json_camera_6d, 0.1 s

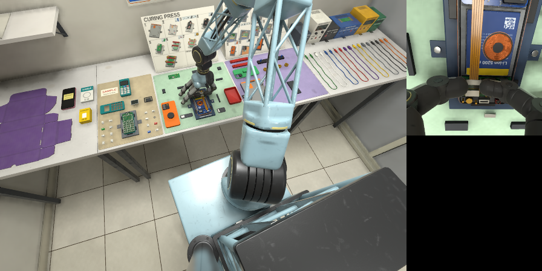R -7 -232 1028, -4 47 88, -96 22 -16, 14, tips 0 -20 158, 30 118 162, 0 17 160, -30 118 162. Base. Camera 832, 0 -46 -89
{"arm": {"position": [-0.007, -0.232, 1.028], "rotation": [0.274, 0.851, -0.447, -0.961, 0.223, -0.164], "gripper": 0.014, "thumb": [0.000, -0.020, 0.158], "index": [0.030, 0.118, 0.162], "middle": [0.000, 0.017, 0.160], "ring": [-0.030, 0.118, 0.162]}, "base": [0.000, 0.000, 0.000]}

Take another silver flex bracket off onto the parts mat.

{"arm": {"position": [-0.007, -0.233, 1.027], "rotation": [0.274, 0.851, -0.447, -0.961, 0.224, -0.163], "gripper": 0.000, "thumb": [0.000, -0.015, 0.156], "index": [0.030, 0.110, 0.168], "middle": [0.000, 0.010, 0.157], "ring": [-0.030, 0.110, 0.168]}, "base": [0.000, 0.000, 0.000]}
